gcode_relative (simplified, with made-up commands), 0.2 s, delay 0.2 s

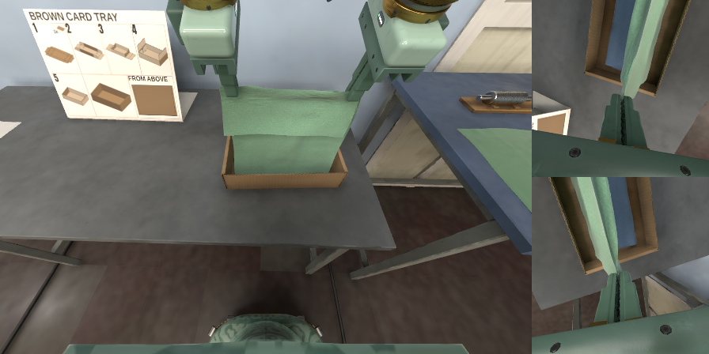R 529 -151 240, 32 2 -95, 95 2 32, 3. L 526 56 250, 32 1 -95, -95 0 -32, 2. Base. Head 0 54. Camera 237 0 399, 58 0 -81, 0 -100 0

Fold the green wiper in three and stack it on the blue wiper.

T1 G91 G1 X14.1 Y-0.2 Z-14.2 A0.0 B1.2 C0.0 S0.0
T2 G91 G1 X14.6 Y-0.1 Z-14.2 A0.0 B1.2 C0.0 S0.0
